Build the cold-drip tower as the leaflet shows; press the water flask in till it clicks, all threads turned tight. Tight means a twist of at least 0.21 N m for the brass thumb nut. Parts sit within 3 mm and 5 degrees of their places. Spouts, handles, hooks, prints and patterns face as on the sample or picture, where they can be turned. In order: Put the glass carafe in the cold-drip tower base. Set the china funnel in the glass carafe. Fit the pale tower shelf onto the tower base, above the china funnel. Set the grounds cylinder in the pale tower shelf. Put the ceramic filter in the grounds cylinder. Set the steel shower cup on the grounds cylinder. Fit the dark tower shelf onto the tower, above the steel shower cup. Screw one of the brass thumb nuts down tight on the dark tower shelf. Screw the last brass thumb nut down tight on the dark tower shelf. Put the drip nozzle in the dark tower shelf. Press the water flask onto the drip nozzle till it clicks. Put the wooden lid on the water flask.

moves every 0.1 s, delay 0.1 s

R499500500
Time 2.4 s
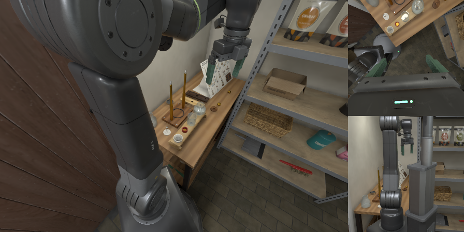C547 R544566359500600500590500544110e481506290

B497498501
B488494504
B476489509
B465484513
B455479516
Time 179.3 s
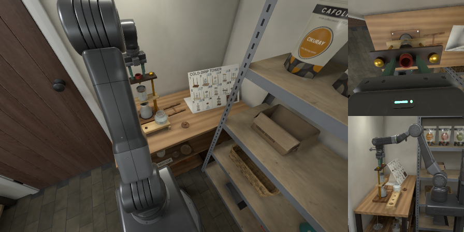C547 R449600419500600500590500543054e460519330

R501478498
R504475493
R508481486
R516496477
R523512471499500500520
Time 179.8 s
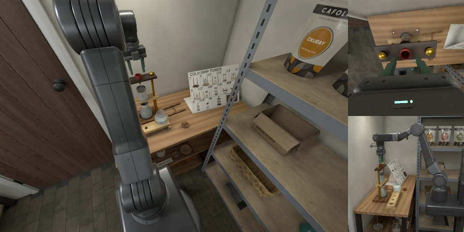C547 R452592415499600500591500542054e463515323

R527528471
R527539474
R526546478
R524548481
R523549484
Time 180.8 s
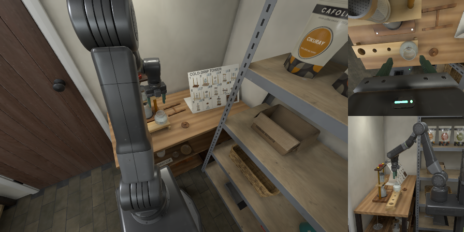C547 R476636396499600499591501542074e470517328

R505512495
R502503498
hold
hold
R500506499501499500500
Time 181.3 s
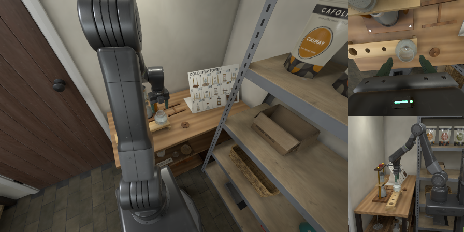C547 R478641395499600499591501542074e470517330

R499514500501499499500
R499519500
R499519500
R500517499
R500513499
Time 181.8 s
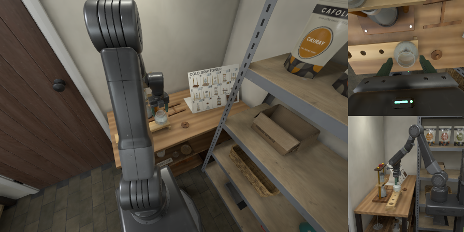C547 R478650395500600500590500543074e469521336

R500507499
R500502499
hold
R500499499501500500460
R500499499501500500460
R500499499500500500460
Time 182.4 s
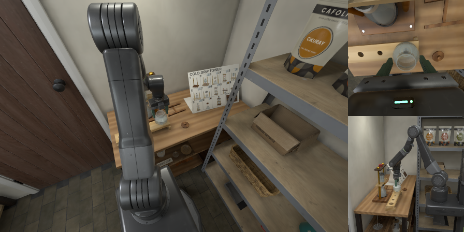C547 R478652395500600501590499543074e469521337

hold
hold
R500499499500500500460
R500500499500500500490
R500500499500500500490
R500500499501500500490
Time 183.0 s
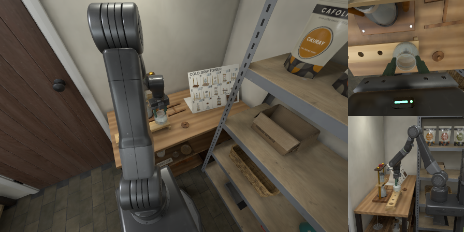C547 R478652395500600500590500543051e469522337

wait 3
R500500499500500500500
hold
hold
R500490499
R500480499
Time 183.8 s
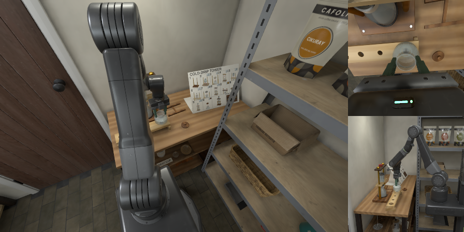C547 R478652395500600500590500543051e469521336

R499470500
R498465499
R496457500
R494451502
R491448502
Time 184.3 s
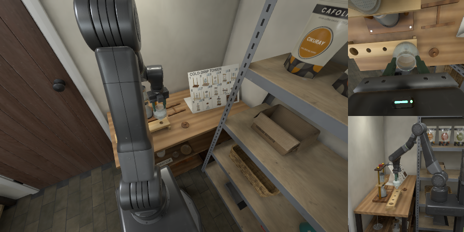C547 R477634395500600500590500543051e470514323

R490448502
R490448502
R490448503
R489449503
R488449504
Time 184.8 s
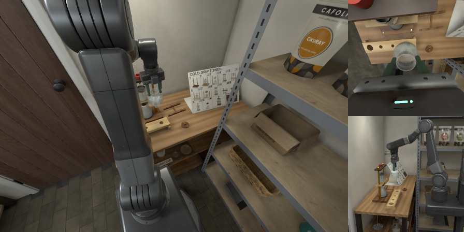C547 R472606397500600500590500543051e470510311

R487449506
R486450508
R484453512
R482455516
R478459522
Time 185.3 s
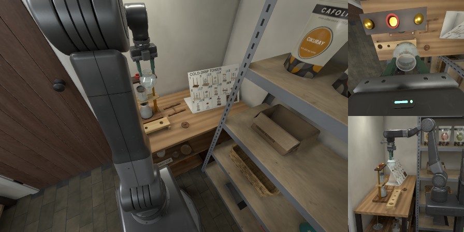C547 R464580402500600500590500543051e469510311

R475465526
R473476530
R474487531
R480499524
R488506514
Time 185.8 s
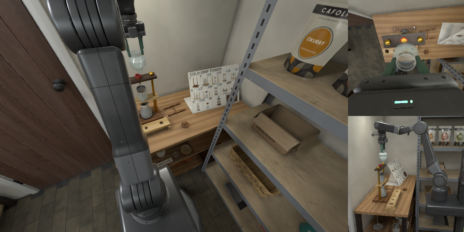C547 R451567417500600500590500543051e462516326

R495505505
R499501501
R500500499
hold
R500500499
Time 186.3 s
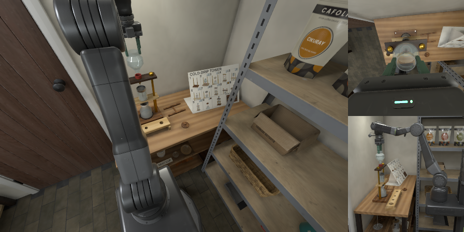C547 R449569419500600500590500543051e461517327

R500506499
R500512499
R500513499500501500500
R500511498
R501510498
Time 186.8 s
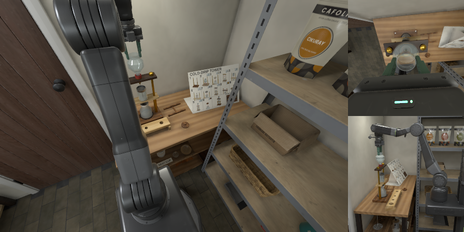C547 R449574419500600500590500543051e461517327

R501508498
R500504499
hold
hold
R500505499
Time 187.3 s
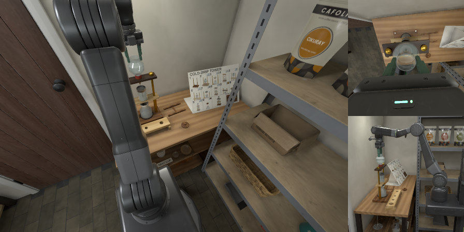C547 R449577419500600500591500543051e461517327

R500509499
R500512499
R500516500
R500519500
R500522500
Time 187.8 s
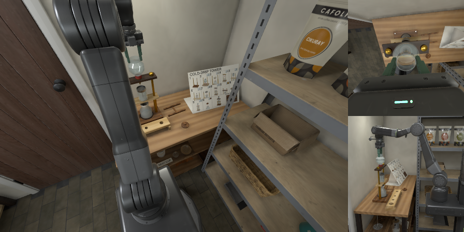C547 R449577420500600501591500542051e461517328

R500523500
R500522500
R500517500
R500511500
R500506500
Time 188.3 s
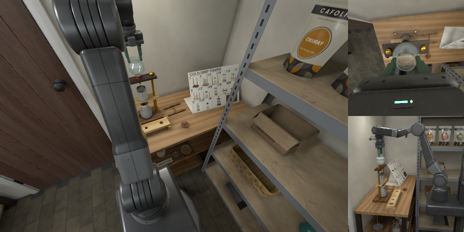C547 R449577420500600502591500542051e461517327

R500501500
hold
R500500499
hold
hold
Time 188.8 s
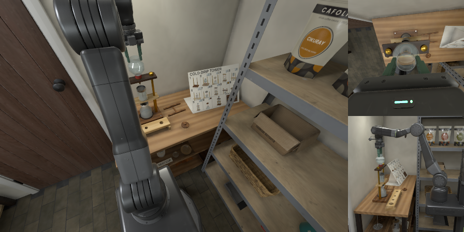C547 R449577419500600500591500543051e461517327

R500501499500500500518
hold
hold
hold
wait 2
R500493498
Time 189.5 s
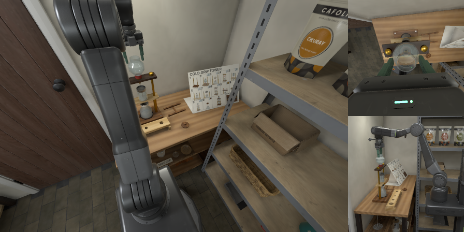C547 R449577419500600500591500543069e461517327

R500484498
R501477497
R503474493500499500500
R507481486
R513495477500498500500
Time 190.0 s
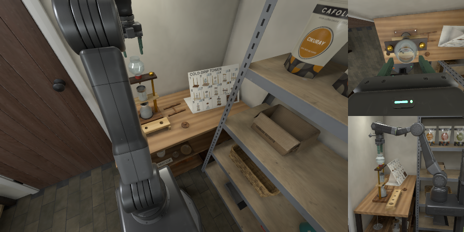C547 R450567417500600500590500543069e462516325

R520512472
R526526472500498500500
R530536477
R532541483
R531543489500500500471
